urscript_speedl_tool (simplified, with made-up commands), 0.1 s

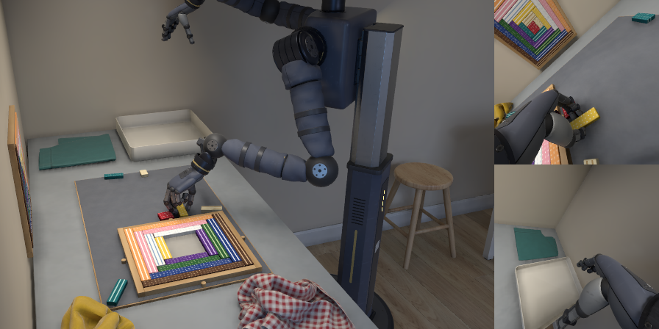R -243 374 1953, 0 100 0, -88 0 47, 96, tips 15 -12 123, 21 106 124, 4 106 125, -13 107 122, -28 104 102. L -187 776 1433, 0 100 1, 95 0 31, 21, tips 15 -29 125, 24 -65 126, 6 -65 125, -10 -40 65, -22 -39 59. Base. Camera 804, 1 40 91, 100 -1 0

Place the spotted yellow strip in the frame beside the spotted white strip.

right: speedl(in_tool([0.000, 0.000, 0.000, 0.00, 0.00, 0.00]), a=5)
right: rq_move(0)
right: set_thumb([0.000, 0.000, 0.000])
right: set_index([0.000, 0.000, 0.000])
right: set_middle([0.000, 0.000, 0.000])
right: set_ring([0.000, 0.000, 0.000])
right: set_little([0.000, 0.000, 0.000])
left: speedl(in_tool([-0.022, 0.003, -0.031, -0.09, 0.05, -0.35]), a=5)
left: rq_move(239)
left: set_thumb([0.000, 0.000, 0.000])
left: set_index([0.000, 0.000, 0.000])
left: set_middle([0.000, 0.000, 0.000])
left: set_ring([0.000, 0.000, 0.000])
left: set_little([0.008, 0.007, -0.010])
set_base([0.000, 0.000, 0.00])
